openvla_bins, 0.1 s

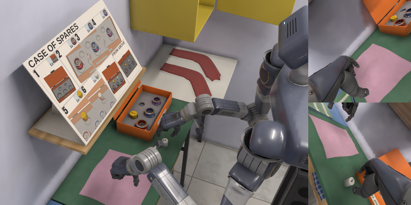R 51 142 1412, -20 61 76, -97 -4 -22, 28, tips 15 17 124, 15 76 126, 6 44 74, -10 40 66, -22 39 60. L -102 278 1198, 0 74 68, 80 41 -44, 49, tips 15 -3 125, 15 -90 125, 6 -43 74, -10 -40 66, -21 -39 60. Base. Camera 1132, 1 -74 -68

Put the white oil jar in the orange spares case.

128 131 131 128 128 128 70 128 129 128 128 126 128 128 128 128 128 128 128 128 128 128 128 128 128 128 128 128 130 128 128 128 128 128 128 128 128 128 128 128 128 128 128 128 128 128 128
